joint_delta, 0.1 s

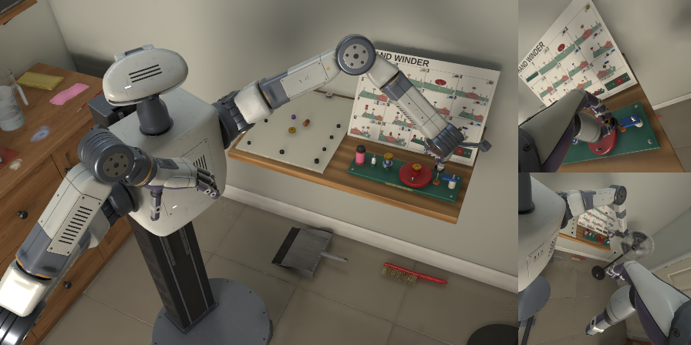R joints -67 130 126 118 -49 89 -172, 299 -118 458, -1 0 -100, 18 98 0, 96, tips 15 -12 123, 21 106 124, 4 106 125, -13 107 122, -28 104 102. L joints -52 134 -1 76 103 -68 129, 464 649 95, -2 3 -100, 51 -86 -4, 6, tips 15 -36 124, 24 -57 126, 6 -57 125, -10 -43 56, -22 -42 51. Torso joints 694. Base. Camera 935 -439 1186, -55 46 -70, 70 71 -9

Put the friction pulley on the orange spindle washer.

L494500499501495506508494t501485494i499508498m500506497r500500500l500500500 B500500500
